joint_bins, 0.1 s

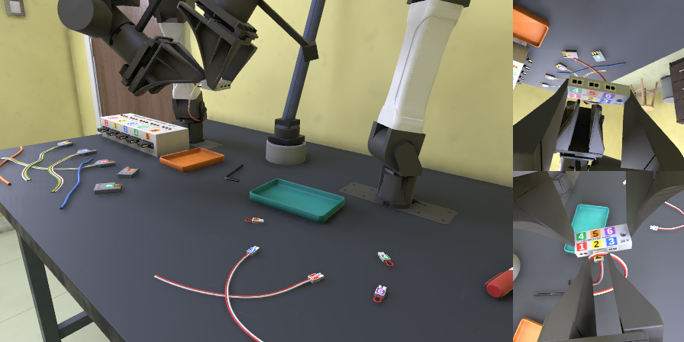R joints 32 17 85 67 40 101, 299 40 219, -32 71 -63, 90 43 3, 19. L joints 41 -8 95 62 78 -21, 288 79 213, 26 -49 -83, 90 43 3, 59. Camera 664 490 261, -70 -62 -34, -67 74 2

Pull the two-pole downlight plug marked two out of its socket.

128 128 129 127 128 128 65 128 128 128 128 128 128 167
